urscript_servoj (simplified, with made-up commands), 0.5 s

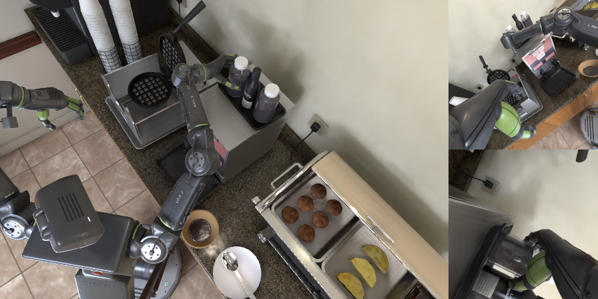R joints 126 23 -115 55 45 -86 -4, 643 -395 486, -5 -97 -26, 100 -5 0, 80, tips 15 0 124, 21 95 126, 4 94 126, -13 95 122, -27 94 107. L joints 136 37 -67 88 -59 100 -155, 323 104 523, -2 -2 -100, -67 74 -1, 66, tips 15 -6 124, 24 -87 125, 6 -88 125, -10 -40 66, -22 -39 59. Torso joints 465. Camera -59 -375 1285, 45 -1 -90, 15 -98 9
right: servoj([2.2041, 0.3947, -1.9995, 0.9541, 0.7834, -1.5018, -0.0682])
right: rq_move(43)
right: set_thumb([0.015, 0.000, 0.124])
right: set_index([0.021, 0.095, 0.126])
right: set_middle([0.004, 0.094, 0.126])
right: set_ring([-0.013, 0.095, 0.122])
right: set_little([-0.027, 0.094, 0.107])
left: servoj([2.3749, 0.6408, -1.1657, 1.5374, -1.0235, 1.7394, -2.7068])
left: rq_move(79)
left: set_thumb([0.015, -0.006, 0.124])
left: set_index([0.024, -0.087, 0.125])
left: set_middle([0.006, -0.088, 0.125])
left: set_ring([-0.010, -0.040, 0.066])
left: set_little([-0.022, -0.039, 0.059])
set_torso([0.465])

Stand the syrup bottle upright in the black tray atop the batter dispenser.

right: servoj([2.2306, 0.2672, -1.9841, 0.9630, 0.8314, -1.6270, -0.0290])
right: set_index([0.021, 0.094, 0.126])
right: set_little([-0.028, 0.097, 0.106])
left: servoj([2.3739, 0.6416, -1.1659, 1.5406, -1.0238, 1.7377, -2.7054])
left: set_thumb([0.016, -0.006, 0.124])
left: set_index([0.025, -0.088, 0.125])
left: set_little([-0.021, -0.039, 0.059])
